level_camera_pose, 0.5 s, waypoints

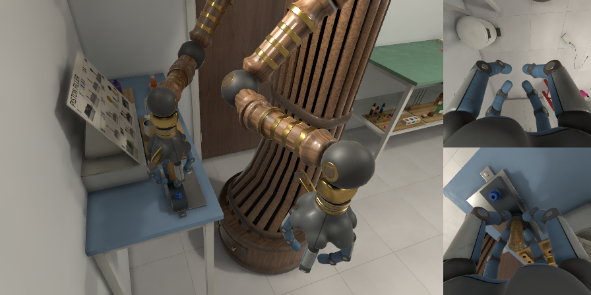R -150 653 644, 1 100 0, -51 0 86, 41, tips 0 -31 179, 30 0 178, 0 29 178, -30 -1 179. L 216 590 342, 0 100 2, 49 -2 87, 40, tips 0 30 179, 30 0 179, 0 -30 179, -30 0 179. Base. Camera 1514, 1 63 77, 100 -2 0
R462663411501600500449500586041t500500500i500500500m500500500r500500500 L554647336500600502549498587040t500500500i500500500m500500500r500500500 B500500500

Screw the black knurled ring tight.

R463663411500600500479500598027t500503499i497500499m500497499r504500499
